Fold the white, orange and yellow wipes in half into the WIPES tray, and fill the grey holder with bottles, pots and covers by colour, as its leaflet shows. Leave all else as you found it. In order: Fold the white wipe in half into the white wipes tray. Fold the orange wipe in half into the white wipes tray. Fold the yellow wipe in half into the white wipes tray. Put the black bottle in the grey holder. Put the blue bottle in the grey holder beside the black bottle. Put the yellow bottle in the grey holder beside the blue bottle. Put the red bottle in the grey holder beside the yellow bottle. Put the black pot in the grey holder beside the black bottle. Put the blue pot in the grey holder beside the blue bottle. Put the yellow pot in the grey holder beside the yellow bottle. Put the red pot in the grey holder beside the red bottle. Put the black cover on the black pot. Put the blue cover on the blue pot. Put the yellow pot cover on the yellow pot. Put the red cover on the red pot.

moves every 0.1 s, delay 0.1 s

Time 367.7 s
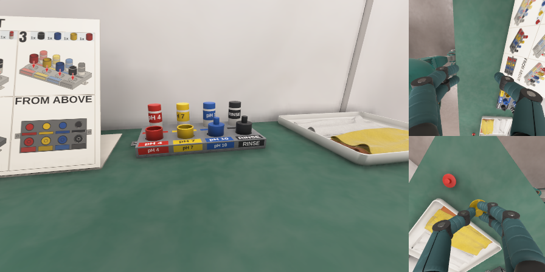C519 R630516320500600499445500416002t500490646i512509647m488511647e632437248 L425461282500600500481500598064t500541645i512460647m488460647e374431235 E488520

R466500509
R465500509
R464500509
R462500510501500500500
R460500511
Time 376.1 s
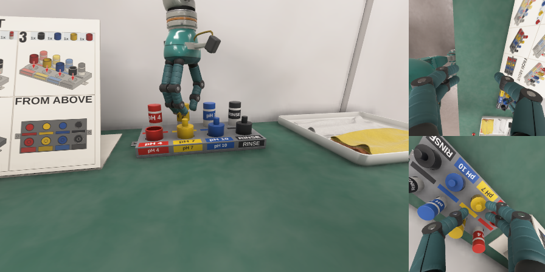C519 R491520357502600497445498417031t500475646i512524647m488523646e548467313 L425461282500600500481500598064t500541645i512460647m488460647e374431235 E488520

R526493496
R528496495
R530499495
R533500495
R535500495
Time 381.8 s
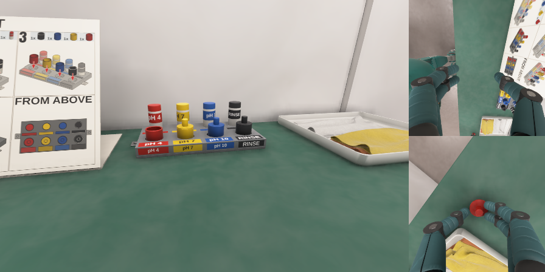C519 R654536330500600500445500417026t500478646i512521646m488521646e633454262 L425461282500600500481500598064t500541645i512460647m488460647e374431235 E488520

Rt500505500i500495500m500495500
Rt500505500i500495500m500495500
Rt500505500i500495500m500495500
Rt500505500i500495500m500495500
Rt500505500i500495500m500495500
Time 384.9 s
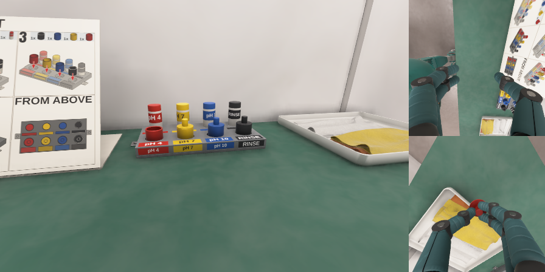C519 R629515333500600500445500416003t500490645i512510646m488510646e632446259 L425461282500600500481500598064t500541645i512460647m488460647e374431235 E488520

R466500505
R465500505
R463500505e496505511
R461500505
R460499506
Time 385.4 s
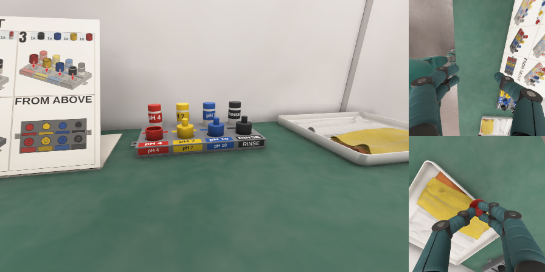C519 R610516335500600499445500416003t500490645i512510646m488510646e631450264 L425461282500600500481500598064t500541645i512460647m488460647e374431236 E488520

R460500505
R458501505
R457500506
R457500506
R456500506
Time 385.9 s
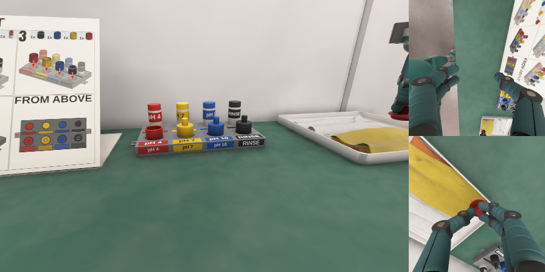C519 R588515339500600499445500416003t500490645i512510646m488510646e626455275 L425460282500600500481500598064t500541645i512460647m488460647e374431236 E488520

R455500506501500500500
R455500506
R455500505
R454501506
R455501506
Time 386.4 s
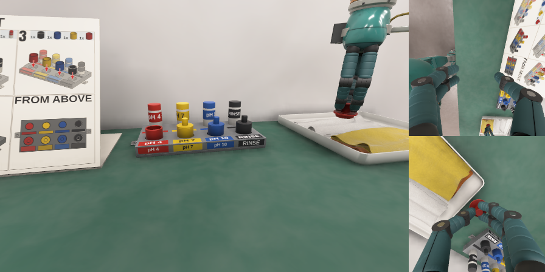C519 R564515342500600500445500416003t500490645i512510646m488510646e616462289 L425460282500600500481500598064t500541645i512460647m488460647e374431236 E488520

R455500506e470505524
R455500506
R455499506
R456501505
R457500505
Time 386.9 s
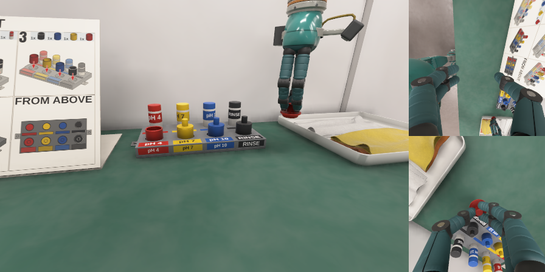C519 R540516345500600500445500417003t500490645i512510646m488510646e600466302 L425461282500600500481500598064t500541645i512460647m488460647e374431235 E488520

R457500505
R458500505
R459500505
R461500505
R462500505
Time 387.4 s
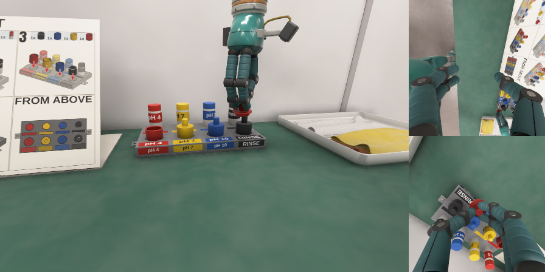C519 R517516348500600499445500417003t500490645i512510646m488510646e580468310 L425461282500600500481500598064t500541645i512460647m488460647e374431235 E488520

R463500505
R464500505
R465499504
R467500504
R469500504
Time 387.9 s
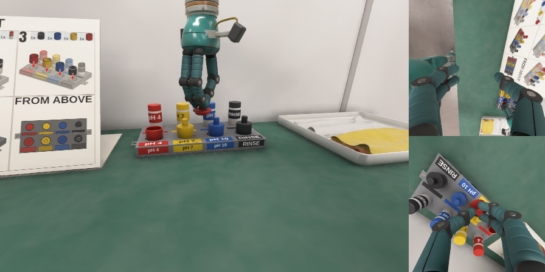C519 R498516351500600499445499417003t500490645i512510646m488510646e561468313 L425461282500600500481500598064t500541645i512460647m488460647e374431235 E488520

R471500504501500500500
R473500503
R483500502
hold
hold
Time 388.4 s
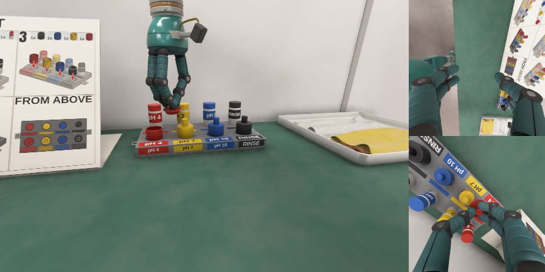C519 R483516353500600500445500417003t500490645i512510646m488510646e545466312 L425461282500600500481500598064t500541645i512460647m488460647e374431235 E488520

R501500500
R498501500
R488503502
R478505503
R476507502
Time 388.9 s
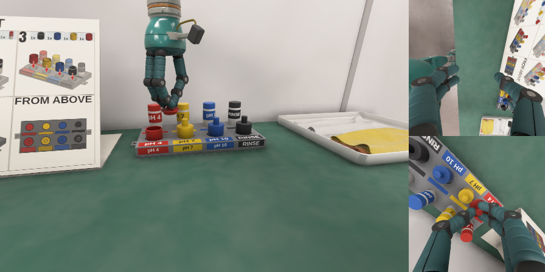C519 R481516354500600500445500417003t500490645i512510646m488510646e543466312 L425461282500600500481500598064t500541645i512460647m488460647e374431235 E488520

R481509502
R489513502
R494515501
R498511500
R499504500
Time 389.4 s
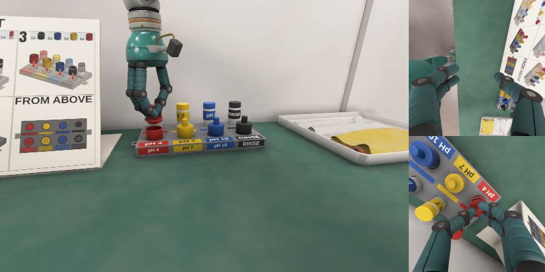C519 R473522355500600500445500417003t500490645i512510646m488510646e532468309 L425461282500600500481500598064t500541645i512460647m488460647e374431235 E488520

hold
hold
R500501501499500500500
R500502501498500501500
R500502500
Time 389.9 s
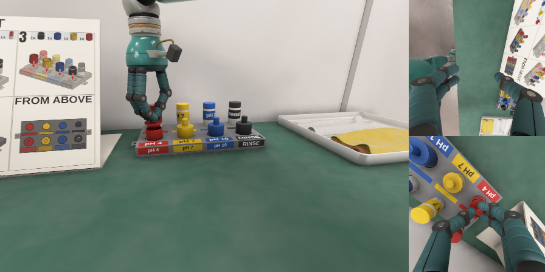C519 R473523355500600499445499417003t500490645i512510646m488510646e531469309 L425461282500600500481500598064t500541645i512460647m488460647e374431235 E488520

R500502501498500501500
R500502501
R500502501498500501500
R501503501
R500503500
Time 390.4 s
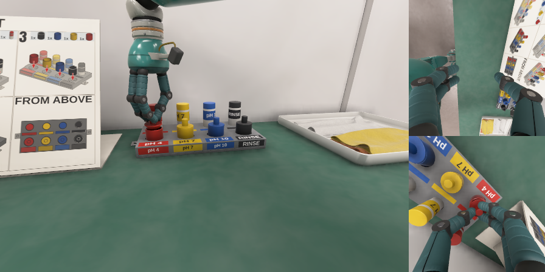C519 R473524355498600496445495417003t500490645i512510646m488510646e530469308 L425461282500600500481500598064t500541645i512460647m488460647e374431235 E488520

R500503500
R500502500
R500502500
R500503500
R500503500
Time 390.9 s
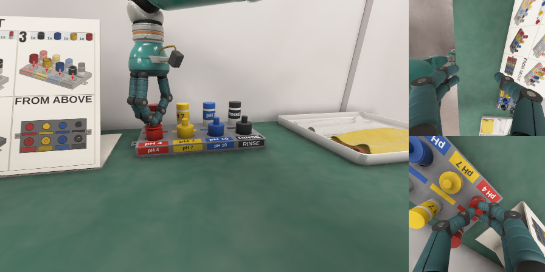C519 R473526355498600496445495417003t500490645i512510646m488510646e530470308 L425461282500600500481500598064t500541645i512460647m488460647e374431235 E488520

R500503500
R500503500
R500503500
Ri500494497m500496498
Rt500506497i500493497m500495498
Rt500507497
hold
Rt500505498i500495498m500496499
R500500500t500502500i500498500m500499500
R500499500t500499500i500501500m500501500
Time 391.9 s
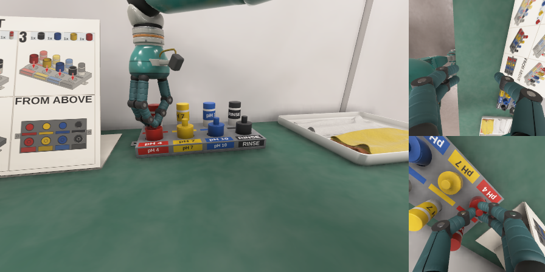C519 R473527355498600496445495417002t500490645i512510646m488509646e530471308 L425461282500600500481500598064t500541645i512460647m488460647e374431235 E488520

R500499500t500498500i500502500m500502500
Rt500497500i500503500m500503500
Rt500496500i500504500m500504500
Rt500491500i500510500m500511500
Rt500492500i500508500m500508500
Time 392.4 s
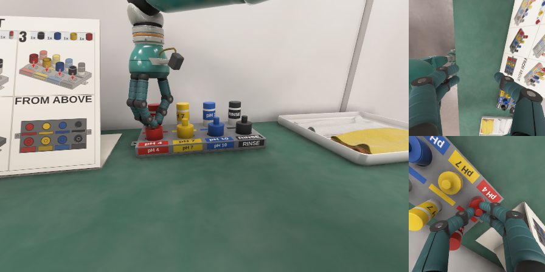C519 R473527355498600496445495417009t500487645i512513646m488513646e530470308 L425461282500600500481500598064t500541645i512460647m488460647e374431235 E488520

R500499500t500494500
R500493500
R500488500
R500485500t500499500
R500486500
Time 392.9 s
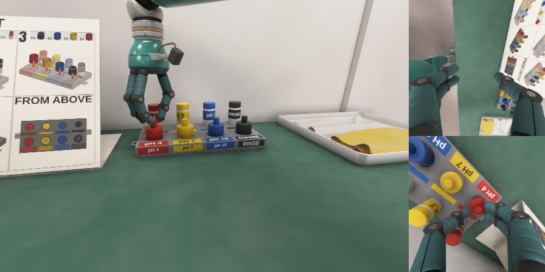C519 R473524355498600496445495417025t500479645i512521646m488520646e530469308 L425461282500600500481500598064t500541645i512460647m488460647e374431235 E488520

R500491500
hold
hold
R505493496
R511485492
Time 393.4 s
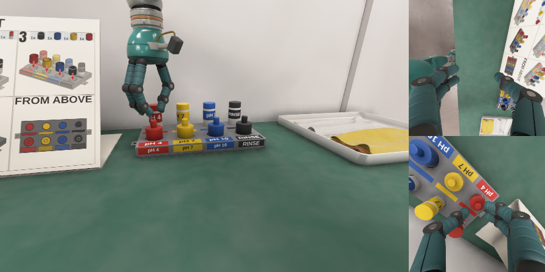C519 R473520355498600496445495417026t500478645i512521646m488521646e530467308 L425461282500600500481500598064t500541645i512460647m488460647e374431235 E488520

R515481490
R517481489t500495500i500505500m500505500
R520482490t500487500i500513500m500513500
R523484490t500480500i500520500m500521500
R527486490500498500500t500476500i500525500m500525500
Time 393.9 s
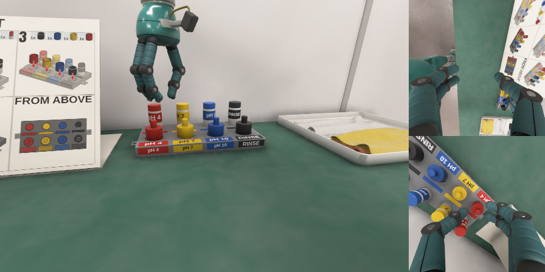C519 R481511350498600496445496417036t500473645i512526646m488525646e544464312 L425461282500600500481500598064t500541645i512460647m488460647e374431235 E488520

R531487490500496499500t500475500i500526500m500526500
R535487491500495499500e538490501
R538488492500494500500e541487499
R542488493500493500500
R543489493500493500500
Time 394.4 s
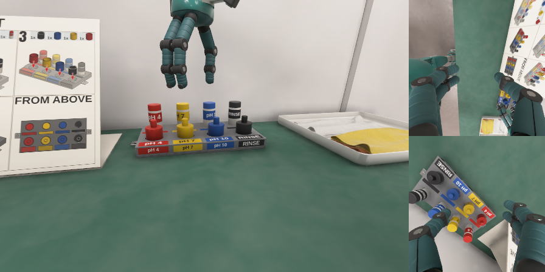C519 R498503345499600498451497413098t500442646i512557647m488557647e564460313 L425461282500600500481500598064t500541645i512460647m488460647e374431235 E488520

R545490493501493499500e542490491
R546491494501492499500e542485488
R546491494500493499500e542487485
R546493494500494500500
R545493493500495500500
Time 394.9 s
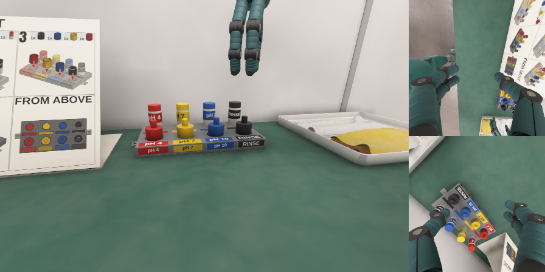C519 R522498341500600500463499407100t500441646i512558647m488558647e587455307 L425461282500600500481500598064t500541645i512460647m488460647e374431235 E488520

R544493493500497499500
R541494493500498499500
R538495493
R536496493
R534496493
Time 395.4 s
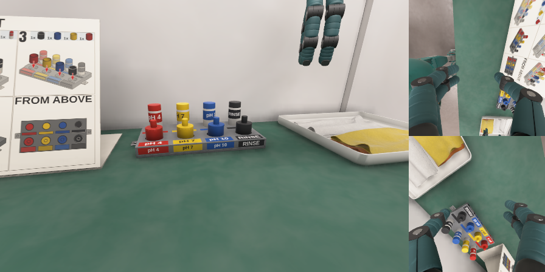C519 R545495337500600501469500405100t500441646i512558647m488558647e606452296 L425461282500600500481500598064t500541645i512460647m488460647e374431235 E488520

R532497494
R529497494
R525497494
R521498495
R513499498
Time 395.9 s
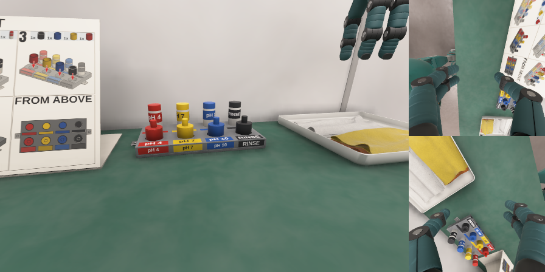C519 R561493333500600500469500405100t500441646i512558647m488558647e617450286 L425461282500600500481500598064t500541645i512460647m488460647e374431235 E488520

hold
hold
hold
hold
hold
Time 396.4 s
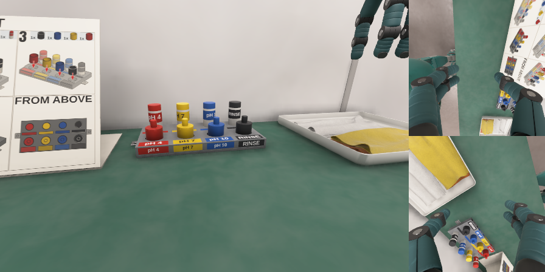C519 R565493333500600500469500405100t500441646i512558647m488558647e619450284 L425461282500600500481500598064t500541645i512460647m488460647e374431235 E488520

hold
hold
hold
hold
hold
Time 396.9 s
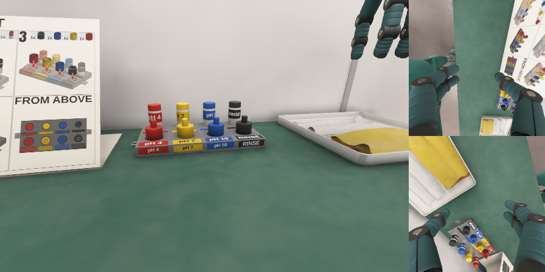C519 R565493333500600500469500405100t500441646i512558647m488558647e619450284 L425461282500600500481500598064t500541645i512460647m488460647e374431235 E488520

hold
hold
hold
hold
hold
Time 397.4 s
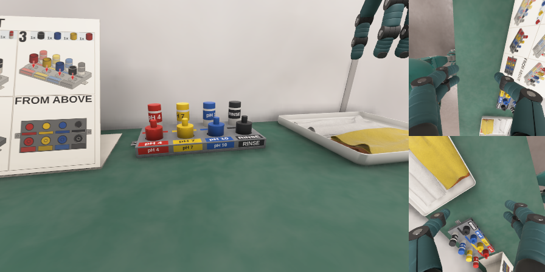C519 R565493333500600500469500405100t500441646i512558647m488558647e619450284 L425461282500600500481500598064t500541645i512460647m488460647e374431235 E488520

done
